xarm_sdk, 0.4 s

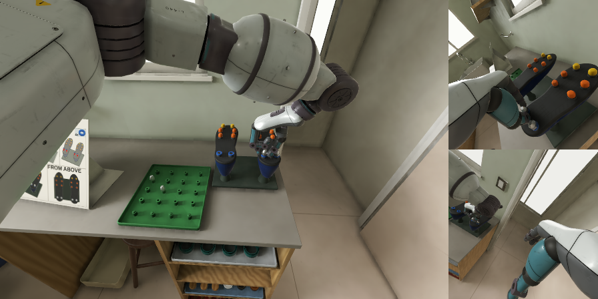R 469 -433 469, 0 0 -100, 100 0 0, 119, tips 21 -14 152, 30 130 154, 6 130 155. L 706 -104 176, 1 2 -100, -21 -98 -2, 4, tips 21 -40 154, 24 -75 156, 8 -54 93. Base. Head 3 36. Camera 243 4 514, 81 4 -59, 5 -100 0
right.set_servo_cartesian([468.7, -433.1, 469.3, 179.9, 0.1, 90.0])
right.set_gripper_position(850)
right.move_thumb(21.3, -13.6, 151.9)
right.move_index(29.9, 129.6, 153.6)
right.move_middle(5.7, 130.3, 154.5)
left.set_servo_cartesian([706.5, -103.7, 175.7, -178.9, -0.3, -12.1])
left.set_gripper_position(30)
left.move_thumb(21.4, -39.9, 153.8)
left.move_index(24.0, -74.6, 155.6)
left.move_middle(8.4, -54.4, 93.0)
base.move(0.0, 0.0, 0.0)
head.move(3.0, 36.0)

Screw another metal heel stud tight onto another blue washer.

right.set_servo_cartesian([468.8, -432.9, 469.3, 179.9, 0.1, 90.0])
right.move_thumb(21.2, -13.5, 151.9)
right.move_index(30.0, 129.5, 153.6)
left.set_servo_cartesian([709.2, -102.3, 175.0, -178.9, -0.1, -43.3])
left.set_gripper_position(0)
left.move_thumb(24.1, -63.0, 145.4)
left.move_index(27.4, -54.5, 147.2)
left.move_middle(8.4, -53.9, 87.8)
base.move(0.0, 0.1, 0.0)
